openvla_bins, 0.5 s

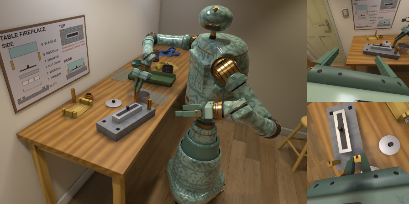R -103 -75 1340, -36 93 8, -80 -35 50, 18. L 115 33 878, -93 3 36, 35 -17 92, 110. Base. Camera 761, 6 -86 -50

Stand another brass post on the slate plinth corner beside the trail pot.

128 133 131 125 130 128 23 128 128 128 128 128 128 255 128 128 128
